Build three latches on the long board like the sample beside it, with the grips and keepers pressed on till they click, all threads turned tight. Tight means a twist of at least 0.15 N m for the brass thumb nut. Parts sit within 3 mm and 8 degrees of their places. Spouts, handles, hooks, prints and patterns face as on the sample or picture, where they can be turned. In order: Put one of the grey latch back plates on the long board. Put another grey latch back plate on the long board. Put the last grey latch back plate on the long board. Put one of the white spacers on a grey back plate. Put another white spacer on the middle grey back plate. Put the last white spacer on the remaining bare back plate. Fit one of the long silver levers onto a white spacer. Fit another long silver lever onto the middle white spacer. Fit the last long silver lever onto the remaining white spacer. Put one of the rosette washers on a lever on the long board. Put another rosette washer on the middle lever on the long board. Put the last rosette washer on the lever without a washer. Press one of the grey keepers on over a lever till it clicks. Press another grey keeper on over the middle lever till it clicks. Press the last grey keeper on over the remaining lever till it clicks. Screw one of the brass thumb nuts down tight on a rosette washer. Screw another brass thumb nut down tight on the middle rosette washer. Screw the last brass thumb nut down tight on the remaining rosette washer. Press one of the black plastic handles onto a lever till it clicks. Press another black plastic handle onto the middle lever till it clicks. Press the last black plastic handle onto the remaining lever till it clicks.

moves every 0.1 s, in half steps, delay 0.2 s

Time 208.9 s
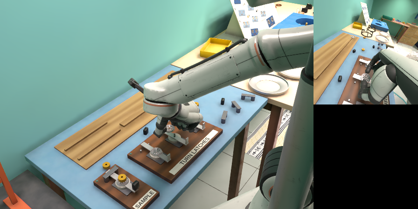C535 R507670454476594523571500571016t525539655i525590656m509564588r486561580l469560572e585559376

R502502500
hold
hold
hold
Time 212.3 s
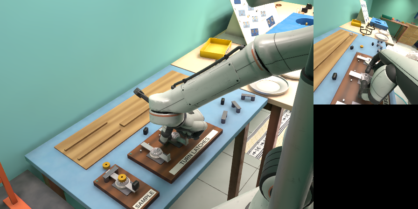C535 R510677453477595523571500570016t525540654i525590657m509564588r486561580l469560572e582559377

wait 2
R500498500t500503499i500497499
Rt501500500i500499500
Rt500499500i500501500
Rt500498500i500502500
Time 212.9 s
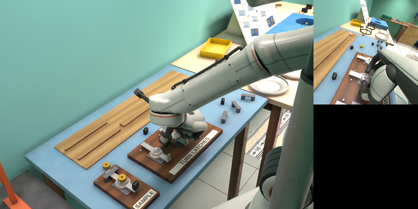C535 R510677453477595523571500570016t525540654i525590657m509564588r486561580l469560572e582559377

Rt499497500i500503500
Rt499493500i499509500m500498507r500497504l501497504
Rt499495500m500497510r500498504l500498504
Rm500499512r500498509l501498508
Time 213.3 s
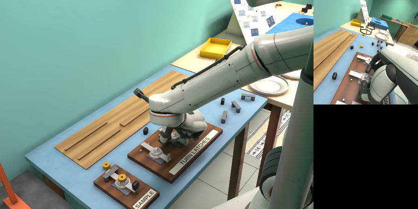C535 R510677453477595523571500570019t525538654i525592657m509564588r486561580l469560572e582559377

Rt499500500m499500509r500499506l501499505
Rr500500503
Rm500500503r500500503l500500502
Rl500500502
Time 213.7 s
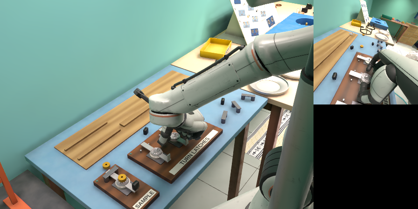C535 R510677453477595523571500570026t524533654i524600657m509562602r486558589l469556580e582559377

R502492502r500500503l500500502
R502484502r500499502l501500502
R504472518498500500500r500499502
R508464545495500497500l501499502
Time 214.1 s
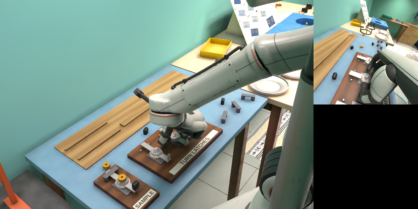C535 R510676453477595523571500570026t523533655i524600657m509562605r486558592l469556582e582559377

R512466573495500495500
R516476591494500493500
R517486597494502493500
R518490600494502493500
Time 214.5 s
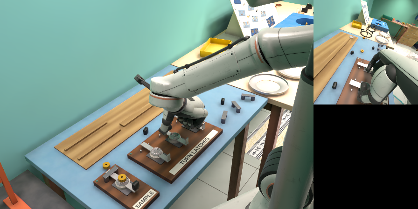C535 R511670462479596520571501571026t523533655i524600657m509562605r486557594l470555585e582559376

R518496598496500493500
R518498598496500493500
R518498598496500493500
R516500599497500495500
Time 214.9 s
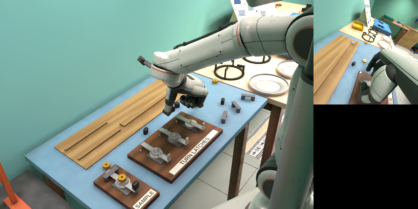C535 R515668483483598514571502570026t523533655i524600657m509562605r486557594l470555585e572559383

R516500601499502494500
R516500601498502492500
R516500599496500493500
R517502597496500493500
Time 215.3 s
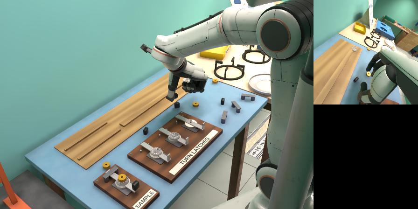C535 R519668504488599510571502570026t523533655i524600657m509562605r486557594l470555585e563561396

R518504598497500495500
R516506599497500495500
R515512595497500495500
R515520595496500493500
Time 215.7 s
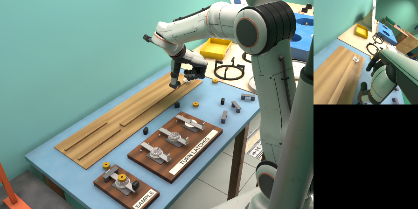C535 R523669525493600505571502570026t523533655i524600657m509562605r486557594l470555585e556567412

R514530583497500495500
R510538561499500496500
R507536539502500498500
R502530520502500498500
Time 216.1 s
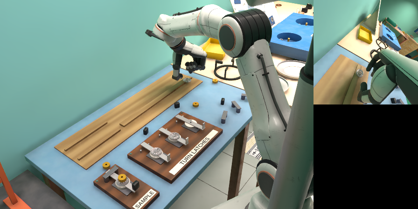C535 R526673545498600500571502570026t523533655i524600657m509562605r486557594l470555585e552578429

R501518504
R500506498
R500500498
hold
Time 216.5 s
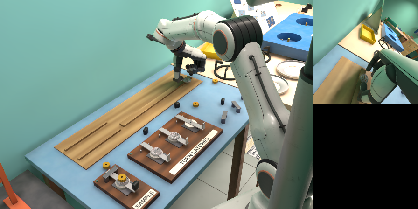C535 R527679551500600499571501570026t523533655i524600657m509562605r486557594l470555585e550583435

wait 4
R502498498
hold
hold
hold
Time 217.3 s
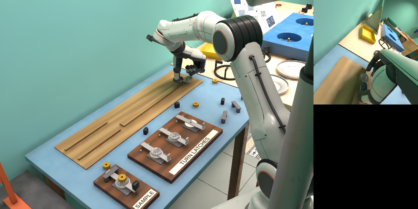C535 R527680551500600500571501570026t523533655i524600657m509562605r486557594l470555585e550583435

hold
R502502498
R502504498502500500500
R502506500
R502506500
R502506498
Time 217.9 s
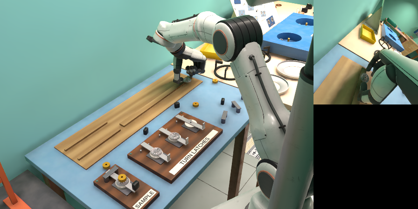C535 R527681551500600500571500570026t523533655i524600657m509562605r486557594l470555585e550582435

R502504498
R502502498
hold
hold
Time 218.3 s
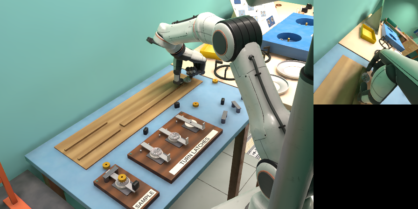C535 R527682551500600500571500570026t523533655i524600657m509562605r486557594l470555585e550583435

Rt501504500i500497500
Rt501507500i500495500
Ri500495500
R500500500i500495500
Ri501495500
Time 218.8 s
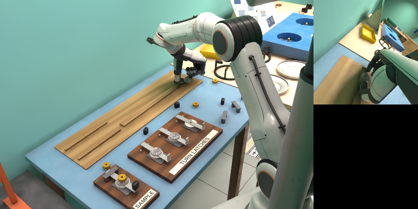C535 R527682551500600500571500570019t524538655i524596656m509562605r486557594l470555585e550583435

Rt500501500i501495500
Rt500502500i500495500
Rt500499500i500499500
R502500498t500502499i500498499m500500498r500500498l500501498
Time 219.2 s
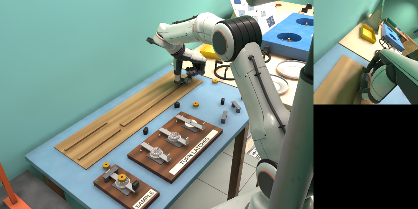C535 R527682551500600500571500570015t524540655i525591657m509562605r486557594l470555585e549583435

Rt501504498i501496498m500500495r500500496l501500496
Rt501505498i501495498r500500496l501501496
Rt501507498i501494498m500500495r500500496l501501496
Rt500507498m500500496r500500496l501501496
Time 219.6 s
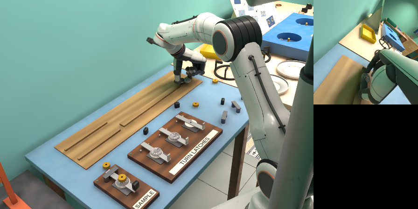C535 R527682551500600500571500570015t524540655i525590656m509562601r486557591l470556582e550583435

Rm500500496r500501496
Rm500500496r500501496l500501497
R502498498m500500496r500501496l500501497
R502492498m500500496r499501496l500501497
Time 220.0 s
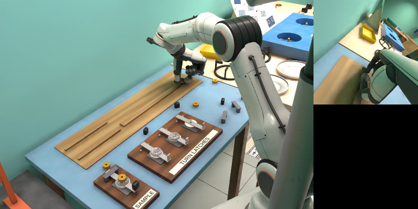C535 R527682551500600500571500570015t524540655i525590656m509562596r486558586l470557577e550583435

R501482496500502500500m500501496r499501497l500501497
R501462485500506500500
R499446467500510500500m500502498r500502498l500501498
R499444439500516500500
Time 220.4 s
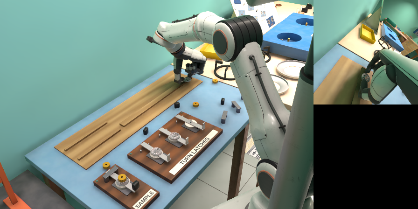C535 R527680550500600500572500569015t524540655i525590657m509562590r486558581l469559573e550582435

R497456415498522500500
R499468402498526498500
R499480396498526498500
R498490392498526498500
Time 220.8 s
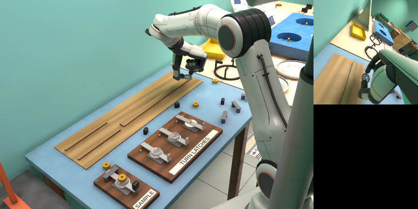C535 R527669536499600501581500559016t524540655i525590657m509564589r486560580l469559572e551576426

R499494396498524498500
R499498394496526499500
R499500394496526501500
R499500394496526501500
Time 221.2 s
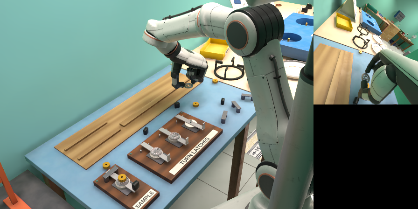C535 R526667513500600502590499543016t524540655i525590657m509564589r486560580l469559572e553569414

R500500391496526499500
R499504396496526499500
R499508396496526499500
R498510410496522499500
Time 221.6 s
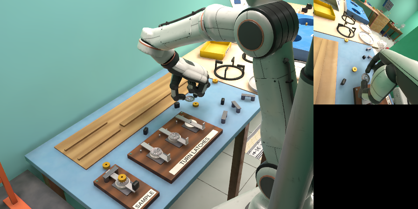C535 R526667491500600501597500525016t524540655i525590657m509564589r486560580l469559572e556564404

R499514424496518499500
R501516451498512500500
R501514475498506500500
R502508491
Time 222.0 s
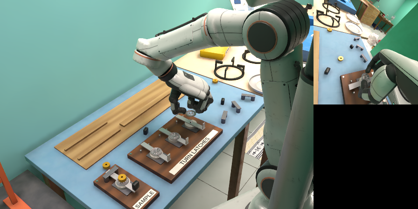C535 R526670473500600501599499510016t524540655i525590657m509564589r486560580l469559572e559562397

hold
R502500500
hold
hold
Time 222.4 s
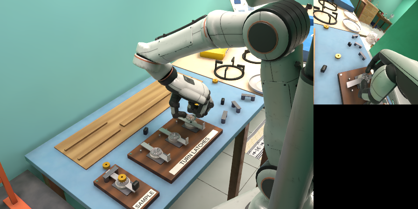C535 R526672471500600500600500508016t524540655i525590657m509564589r486560580l469559572e559562397

R500504500
R500508500
hold
R502502500
R502502500
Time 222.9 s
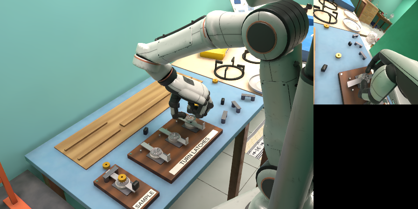C535 R525673471500600500600500508016t524540655i525590657m509564589r486560580l469559572e558562398

R502504500
R502504500
R502504500
R502502500
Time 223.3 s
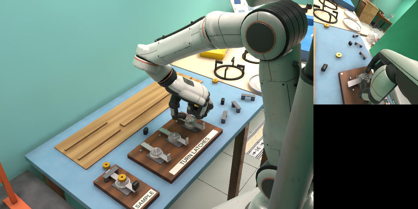C535 R525673471500600500600500508016t524540655i525590657m509564589r486560580l469559572e558562398

R502502500
R502504500
R502508500
R502508500
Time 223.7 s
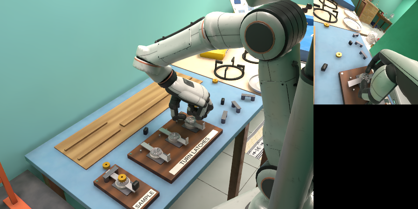C535 R525674471500600500600500508016t524540655i525591657m509564589r486560580l469559572e557562398

R502506500
R502506500
R502506500
R500504500
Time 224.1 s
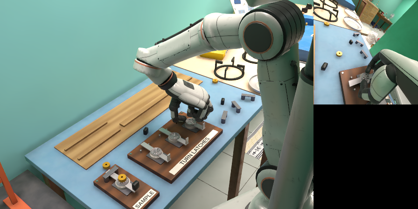C535 R525676471500600500600500508016t524540655i525591657m509564589r486560580l469559572e557563399

hold
R502498500
hold
hold
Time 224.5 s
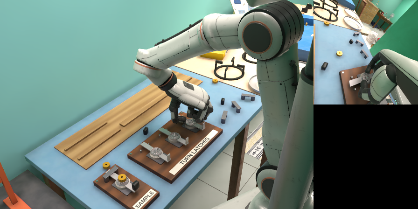C535 R525677471500600500600500508016t524540655i525591657m509564589r486560580l469559572e557563399

hold
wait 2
Rt500504499i500496499
Rt500501500i500499500
Rt500499500i500501500
